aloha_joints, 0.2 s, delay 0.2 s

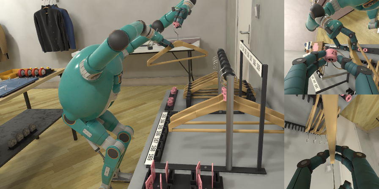R joints 148 66 -76 124 77 -60 -25, 502 37 307, 62 53 -57, -64 77 3, 6, tips 0 -11 145, 12 12 146, -12 12 146. L joints 143 60 -72 52 -22 98 136, 541 77 431, -27 -82 -50, -11 55 -83, 24, tips 0 21 145, 12 -21 146, -12 -21 146. Torso joints 300. Base. Camera 752 -1447 547, -28 90 -33, 96 26 -10
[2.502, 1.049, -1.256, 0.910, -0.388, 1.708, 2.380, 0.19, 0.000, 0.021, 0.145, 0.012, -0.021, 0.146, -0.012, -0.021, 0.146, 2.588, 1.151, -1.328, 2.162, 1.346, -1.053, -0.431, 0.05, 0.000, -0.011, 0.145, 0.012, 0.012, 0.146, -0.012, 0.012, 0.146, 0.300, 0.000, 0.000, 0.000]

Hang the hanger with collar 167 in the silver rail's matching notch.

[2.685, 1.082, -1.345, 1.106, -0.674, 1.645, 2.249, 0.07, 0.000, 0.009, 0.141, 0.012, -0.010, 0.143, -0.012, -0.012, 0.144, 2.587, 1.152, -1.327, 2.164, 1.345, -1.052, -0.430, 0.00, 0.000, 0.015, 0.130, 0.012, -0.008, 0.136, -0.012, -0.009, 0.136, 0.300, 0.000, 0.000, 0.000]
